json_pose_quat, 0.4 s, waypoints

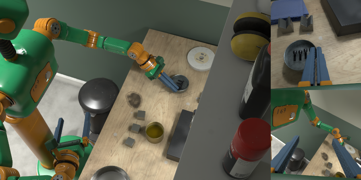R 323 -110 318, -35 90 -25, 88 41 26, 80. L 542 264 44, 78 -13 -62, -14 -99 3, 3. Camera 718 -478 1291, -22 47 -86, 93 36 -5
{"right": {"position": [0.323, -0.110, 0.318], "rotation": [0.454, -0.356, -0.706, -0.410], "gripper": 0.080}, "left": {"position": [0.542, 0.264, 0.044], "rotation": [0.043, 0.897, -0.058, 0.435], "gripper": 0.003}}

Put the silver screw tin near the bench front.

{"right": {"position": [0.323, -0.109, 0.318], "rotation": [0.454, -0.356, -0.706, -0.411]}, "left": {"position": [0.542, 0.263, 0.046], "rotation": [0.046, 0.895, -0.065, 0.439], "gripper": 0.000}}
